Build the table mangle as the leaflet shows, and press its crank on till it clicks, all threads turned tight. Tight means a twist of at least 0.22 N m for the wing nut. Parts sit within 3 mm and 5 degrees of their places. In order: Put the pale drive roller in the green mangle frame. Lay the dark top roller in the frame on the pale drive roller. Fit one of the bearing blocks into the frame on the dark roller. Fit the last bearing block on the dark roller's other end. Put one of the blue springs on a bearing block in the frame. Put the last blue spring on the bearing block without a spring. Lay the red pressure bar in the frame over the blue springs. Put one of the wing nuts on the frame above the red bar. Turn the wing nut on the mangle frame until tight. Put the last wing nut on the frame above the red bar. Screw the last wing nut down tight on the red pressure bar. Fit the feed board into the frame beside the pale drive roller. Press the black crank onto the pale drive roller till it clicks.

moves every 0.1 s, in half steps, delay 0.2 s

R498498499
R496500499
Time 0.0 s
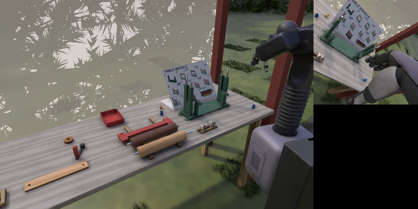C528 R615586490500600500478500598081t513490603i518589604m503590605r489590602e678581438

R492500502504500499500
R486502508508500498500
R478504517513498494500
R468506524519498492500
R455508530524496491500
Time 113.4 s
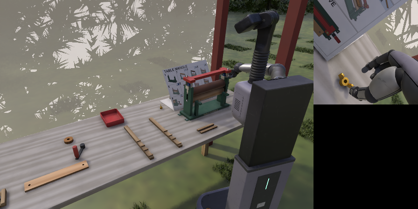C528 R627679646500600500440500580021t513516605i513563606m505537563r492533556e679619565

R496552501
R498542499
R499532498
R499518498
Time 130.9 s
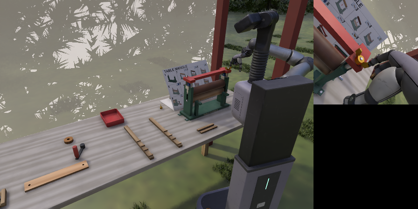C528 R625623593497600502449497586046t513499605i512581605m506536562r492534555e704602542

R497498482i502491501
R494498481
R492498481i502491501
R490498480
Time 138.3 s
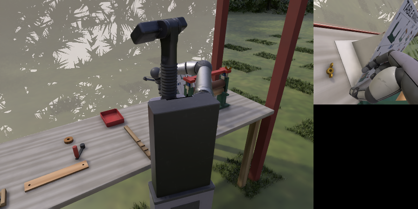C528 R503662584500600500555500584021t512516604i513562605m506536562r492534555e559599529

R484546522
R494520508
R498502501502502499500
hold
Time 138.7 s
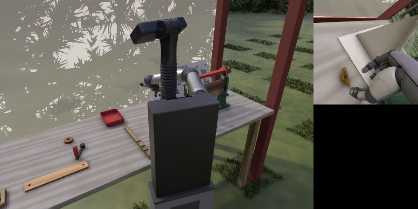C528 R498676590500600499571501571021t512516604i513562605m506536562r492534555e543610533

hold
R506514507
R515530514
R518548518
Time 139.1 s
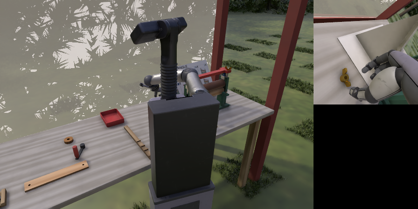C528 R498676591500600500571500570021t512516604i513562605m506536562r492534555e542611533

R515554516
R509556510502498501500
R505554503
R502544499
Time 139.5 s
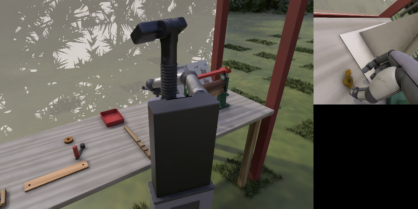C528 R501684594500600500571500570021t512516604i513562605m506536562r492534555e541615533

R499534498500500500500
R499518498
hold
R499500498
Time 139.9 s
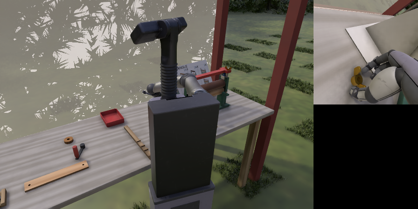C528 R502692594500600500571500571021t512516604i513562605m506536562r492534555e540619533

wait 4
R499496498
hold
hold
hold
Rt500505500i499497500
Rt500506500i499496500
Ri500496500
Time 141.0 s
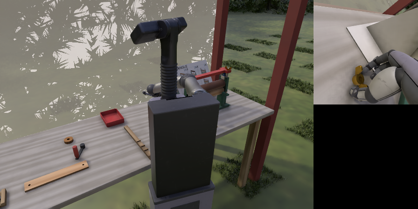C528 R502693594500600500571500571021t512516604i513562605m506536562r492534555e540619533

Rt500505500i500495500
Rt500504500i500495500
Rt500504500i500495500
Rt500504500i500495500
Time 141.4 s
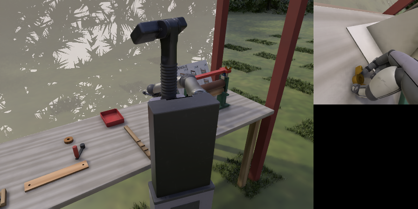C528 R502693594500600500571500571011t512523605i512557605m506536562r492534555e540619533

Rt500504500i500495500
Rt500501500i500498500
Rt501505498i501495498m500500499r500500499
Rt501510497i501491497m500500497r500500497
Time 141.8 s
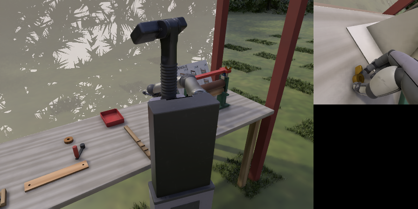C528 R502693594500600500571500571007t512525605i513553606m506536562r492534555e540619533

Rt502512496i502490496
R499496498t501512497i502489497m500500497
R499482496t501511497m500500497r500500498e506494500
R495462491500496500500r500500498e516482499
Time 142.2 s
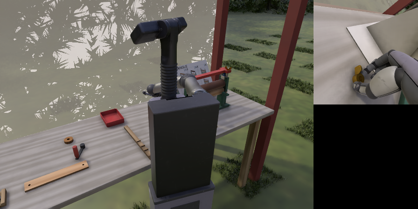C528 R502693594500600500571500571005t513526604i513552605m506536559r492534553e540619533

R491430478500486500500m500500497r500500498e531458499
R491404463500476500500e549440496
R496380451500462500500m500500497r500500498
R507368448500452500500
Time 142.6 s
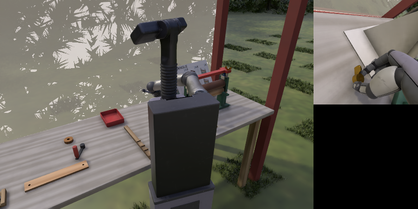C528 R501685592500600500567500574005t512527604i513552605m506536556r492534550e543616533

R522362447500442500500e603422467
R533362450500436500500m500501499r500501498e612434456
R545366455499434498500e618452448
R555372460499432498500
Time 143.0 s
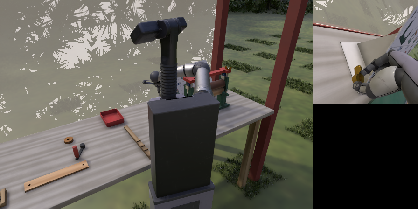C528 R503663584500600501543500590005t512527604i513552605m506536554r492534549e557602530

R565378466499432498500
R572382470498432501500t502511497r500501499
R583384471498434501500
R593388474500436500500
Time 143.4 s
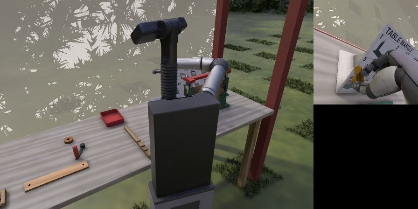C528 R513640577500600500503500600005t512527604i513552605m506537553r492535547e578595520

R597398477500440500500e574530442
R599412483499448498500
R588438486499460498500
R572464491501472498500
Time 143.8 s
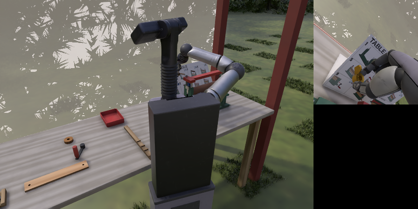C528 R529621573499600500466500594005t513527604i513552605m506537553r492536546e594597508

R548496494499482498500
R532518497499490498500
R515522500
hold
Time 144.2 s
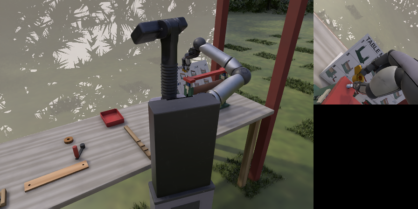C528 R542616571500600500450500587005t513527604i513552605m506537553r492536546e600602502

R499504498
R498500499500500500500
hold
hold
R498502501502500501500
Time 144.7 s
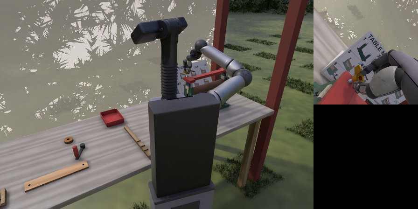C528 R543618572500600500449500586005t513527604i513552605m506537553r492536546e602604501

R498506501503500503500
R500510500503500503500
R500512500503500503500
R498514501
R498514501
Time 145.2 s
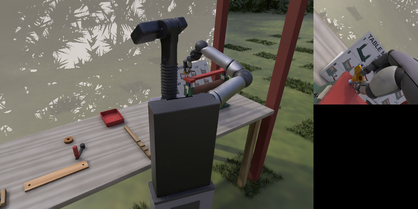C528 R543619572499600501449498586005t513527604i513552605m506537553r492536546e602605501

R498514499
R498512499
hold
hold
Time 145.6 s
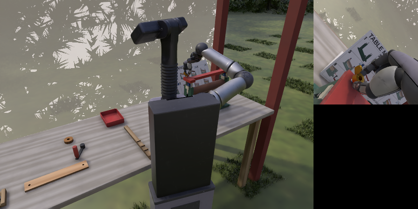C528 R543622572498600502449497586005t513527604i513552605m506537553r492536546e603606500

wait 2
R498502501t502508498i501492498
Rt500503499i500497499
Rt500499500i500501500
Rt500498500i500502500
Rt500497500i500503500
Rt500496500i500504500
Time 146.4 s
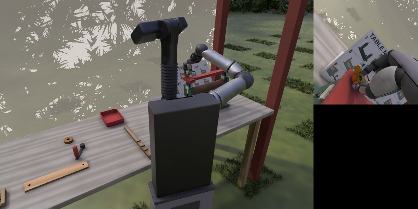C528 R543623572498600502449497586007t513525605i513552605m506537553r492536546e603606500

R498498499t500489500i500512500m500499504r500499504
Rt500482500i500519500m500500505r500498506
Rt500480500i500520500m500500505r500498507
Rm499500505
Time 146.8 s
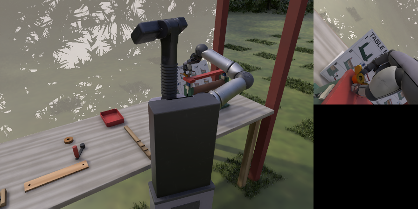C528 R543624572498600502449497586015t513520605i513558606m506537554r492535547e603606500

Rm499500504r500500503
hold
hold
R499498498m500500501r500500501
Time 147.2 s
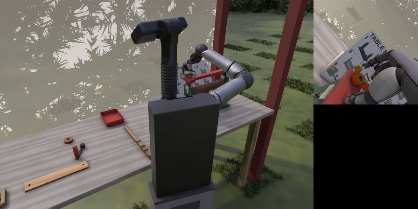C528 R543623572498600502449497586045t513500605i513578606m505537561r492534555e603606500

hold
R501496496
R500496494
R500496492
R502496491
R502496491
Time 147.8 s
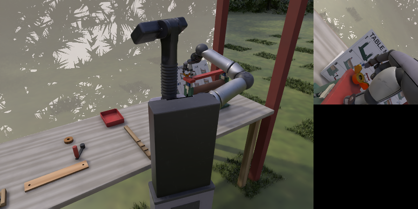C528 R543623572498600502449497586045t513500605i513578606m505537562r492534556e604606499

R503494491
R502494491
R501496489
R501496489
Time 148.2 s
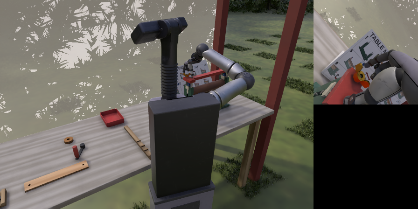C528 R544623570498600502449497586045t513500605i513578606m505537562r492534556e604607499

R503496489
R503494491
R502496493
hold
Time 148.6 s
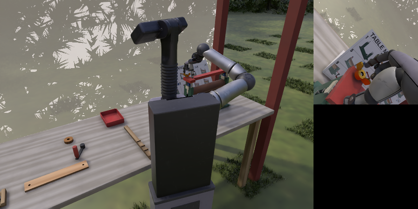C528 R545622569498600502449497586045t513500605i513578606m505537562r492534556e605608498

R499498496
hold
hold
hold
R514498504
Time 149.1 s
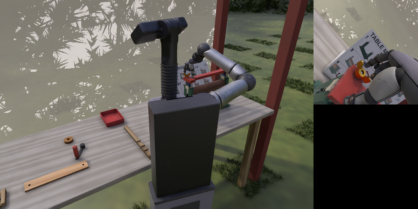C528 R545622568498600502449497586045t513500605i513578606m505537562r492534556e605608497

R529496506
R539496497
R537498483
R526498469
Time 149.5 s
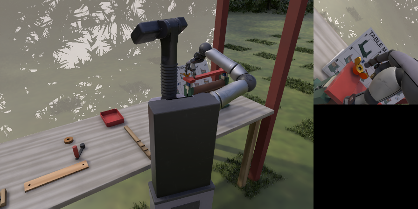C528 R548621568498600502449497586045t513500605i513578606m505537562r492534556e606608497

R513498461
R496498457
R482498460i500499500
R467498468i500498500
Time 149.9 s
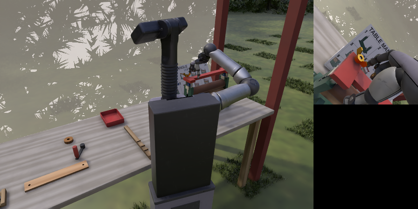C528 R553621564498600502449497586046t513500605i513580605m505537562r492534556e608612493

R459498481i500497500
R455500497
R455500511
R464500527i503500501
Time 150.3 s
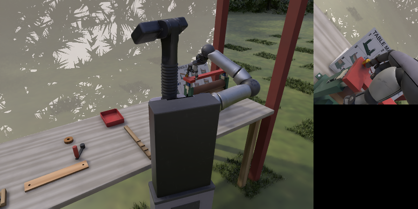C528 R548621559498600502450497586045t513500605i511578605m505537562r492534556e609613492

R478500538
R496500543i502503500
R513500542i501506499
R527500534500500500500i500507499
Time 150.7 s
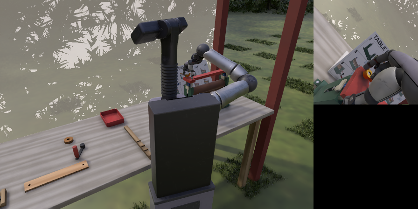C528 R543621563498600502449497586043t513500605i514573606m505537562r492534556e606609496

R537500520i499507499
R540500502
R540500486
R531500470i498500500
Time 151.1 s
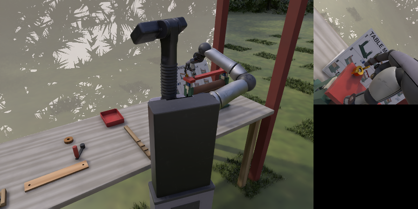C528 R548621569498600502449497586046t513500605i515580605m505537562r492534556e606608497

R520498461i497498500
R502498458i497496500
R485498458i498495501
R471498465i499494501
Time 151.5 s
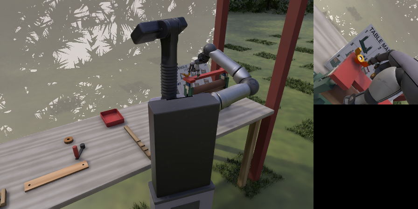C528 R553622564498600502449497586048t513500605i513584604m505537562r492534556e608612493

R461498476i501494501
R456500492i502494501
R455500509i503495501
R461500524i503498501
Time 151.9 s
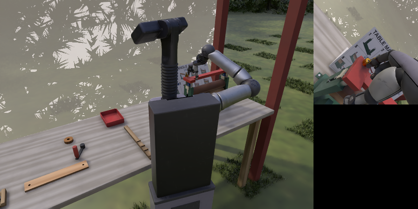C528 R549622559498600502450497586045t513500605i510579605m505537562r492534556e609613491

R473500535
R492500542i502504500
R508500541i502506500
R523500535i501508499
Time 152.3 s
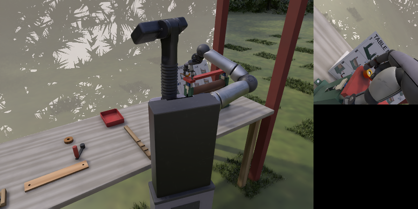C528 R543622563498600502449497586042t513500605i513572606m505537562r492534556e607609495

R534500523i500508499
R540500507i499507499
R541500492
R534500475i498501499
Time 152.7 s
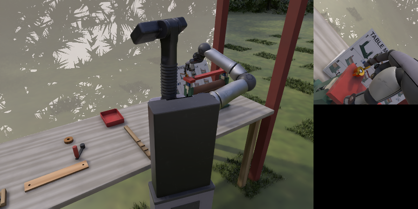C528 R547622568498600502449497586046t513500605i515579606m505537562r492534556e606608497

R523498464i498498500
R506498458i497496500
R491498457i498495501
R474498462i498494501
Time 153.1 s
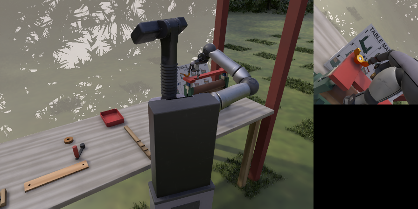C528 R553622565498600502449497586048t513500605i514584604m505537562r492534556e608612493

R462498472i500493501
R455498489i501493501
R454500506i502494501
R460500520
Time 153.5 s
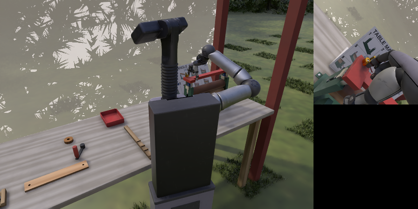C528 R549622559498600502450497586046t513500605i510579605m505537562r492534556e609613491

R471500534i503501500e483484528
R487500541
R503500543i502505500
R520500538i501508500
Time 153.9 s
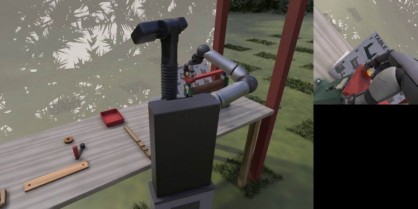C528 R543622562498600502449497586042t513500605i513572606m505537562r492534556e607609495

R531500528i500509500
R541500511i499507499
R542500494i499505499
R535500477i498502499
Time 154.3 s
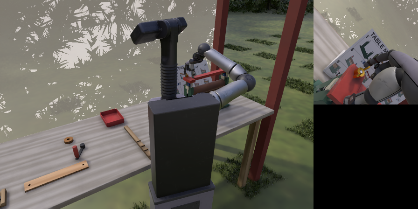C528 R547622568498600502449497586045t513500605i515579606m505537562r492534556e605608497

R525498465i498499500
R511498459i497497500
R495498456i498495501
R478498461i499494501
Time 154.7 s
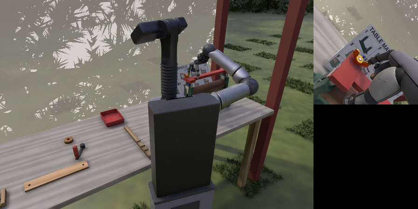C528 R553622565498600502449497586048t513500605i513584604m505537562r492534556e608612493

R465498469i500493501
R458498485i501493501
R454500501i502494501
R458500519
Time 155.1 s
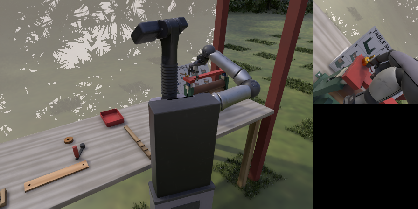C528 R549622559498600502450497586045t513500605i510578605m505537562r492534556e609613492

R466500531
R482500539i502502500
R498500542i502505500
R518500538i501507500
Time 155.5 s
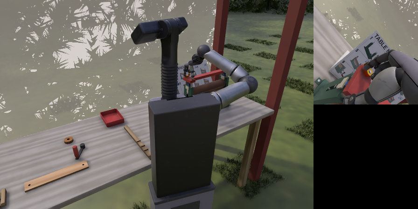C528 R543622562498600502449497586042t513500605i512572606m505537562r492534556e607610495

R530500531i500508499
R538502514i499507499
R541500496i498506499
R534500479i498503499
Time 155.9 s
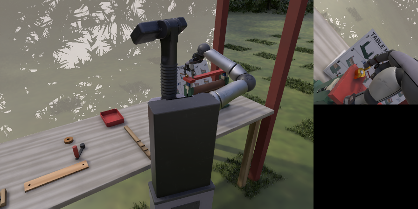C528 R546622568498600502449497586045t513500605i515578606m505537562r492534556e606608497

R525498472
R514498477i498497500
Ri498495501
R500498494i499494501
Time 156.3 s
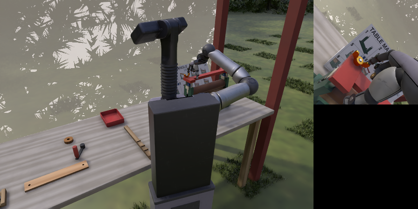C528 R552623565498600502449497586048t513500605i513585604m505537562r492534556e608612494

Ri500494501
Ri500493501
hold
Ri500494501
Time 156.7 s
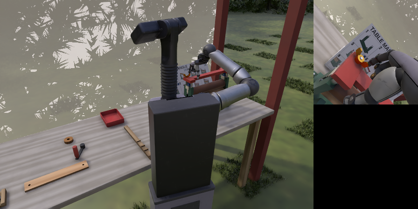C528 R552622565498600502449497586047t513500605i512582604m505537562r492534556e608612493

Ri501494501
hold
Ri501494501
hold
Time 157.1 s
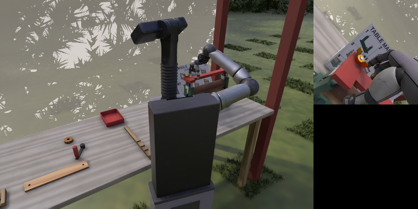C528 R553622565498600502449497586046t513500605i512579605m505537562r492534556e608612493

R498498494
R499498490
R498498486
R497498484
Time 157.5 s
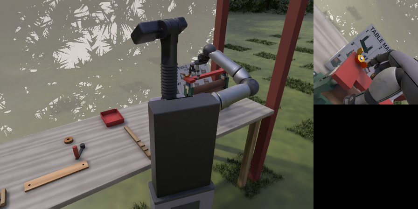C528 R553622564498600502449497586045t513500605i512578605m505537562r492534556e609613492

R495498485i501496501
R495498483
R493498483
R491498484
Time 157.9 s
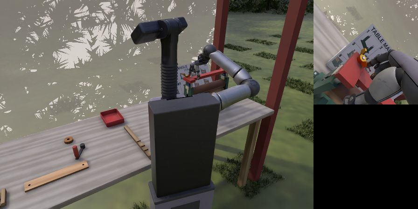C528 R552622563498600502450497586046t513500605i512579605m505537562r492534556e609613492

R487498485
R485498486i503493501
R483498486
R483498486
